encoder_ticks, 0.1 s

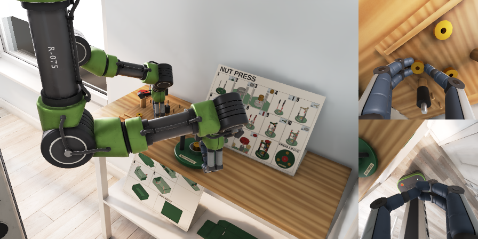R joints 18 -7 108 41 -99 96, 422 -255 177, 0 0 -100, -28 -96 0, 0, tips 0 -4 128, 12 4 130, -12 5 130. L joints -7 13 59 -42 -71 -84, 533 238 28, 0 0 -100, 26 97 0, 19, tips 0 19 145, 12 -18 147, -12 -17 146. Torso joints 828. Base. Camera -32 -770 770, 47 69 -55, 85 -52 7
2251,1968,3275,2513,923,3139,0,0,-4,128,12,4,130,-12,5,130,1973,2198,2717,1570,1240,1088,19,0,19,145,12,-18,147,-12,-17,146,828,0,0,2048

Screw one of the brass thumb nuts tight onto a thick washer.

2251,1968,3276,2513,923,3139,0,0,-4,128,12,4,130,-12,5,130,1968,2177,2793,1581,1197,1052,4,0,9,142,12,-8,144,-12,-9,144,828,0,0,2048
